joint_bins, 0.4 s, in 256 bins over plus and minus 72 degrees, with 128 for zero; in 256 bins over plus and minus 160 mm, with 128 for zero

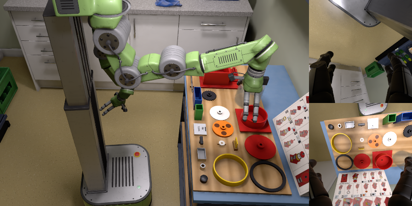R joints 12 18 80 15 60 -148 -30, 577 -302 1145, 0 0 -100, 19 98 0, 126, tips 18 -101 127, 18 102 129, -18 102 129, -18 -102 129. L joints -2 -29 17 39 147 65 -152, -3 256 590, -43 24 -87, -80 -55 25, 126, tips 18 74 147, 18 -74 147, -18 -74 147, -18 74 147. Torso joints 829. Base. Camera 142 -1083 1939, 7 71 -70, 100 -8 1

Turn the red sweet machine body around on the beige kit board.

129 127 129 128 129 128 128 255 128 128 128 128 128 128 128 128 128 128 128 128 125 127 128 129 129 128 130 255 128 128 128 128 128 128 128 128 128 128 128 128 128 189 189 120
